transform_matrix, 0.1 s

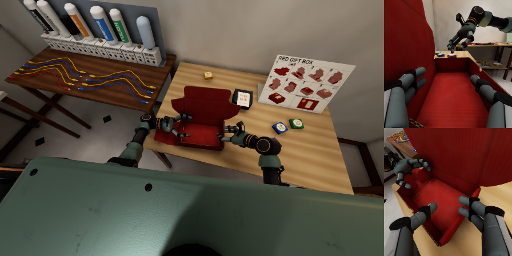R 426 -119 127, 49 60 -63, 66 -73 -18, 40, tips 0 -29 145, 12 28 146, -12 28 146. L 457 68 94, 3 -100 -6, -100 -2 -9, 85, tips 0 52 145, 12 -50 147, -12 -50 147. Base. Camera 116 7 738, 46 6 -89, 12 -99 0
right matrix: 0.569 0.658 0.494 0.426 0.327 -0.732 0.598 -0.119 0.755 -0.179 -0.631 0.127; gripper: 0.040; thumb: 0.000 -0.029 0.145; index: 0.012 0.028 0.146; middle: -0.012 0.028 0.146
left matrix: -0.087 -0.996 0.031 0.457 -0.065 -0.025 -0.998 0.068 0.994 -0.088 -0.063 0.094; gripper: 0.085; thumb: 0.000 0.052 0.145; index: 0.012 -0.050 0.147; middle: -0.012 -0.050 0.147
base: 0.000 0.000 0.000

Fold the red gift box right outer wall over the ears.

right matrix: 0.358 0.884 0.301 0.401 0.500 -0.454 0.737 -0.092 0.788 -0.113 -0.605 0.117; index: 0.012 0.027 0.146
left matrix: -0.087 -0.996 0.031 0.457 -0.064 -0.025 -0.998 0.068 0.994 -0.089 -0.061 0.094; thumb: 0.000 0.051 0.145; middle: -0.012 -0.051 0.146
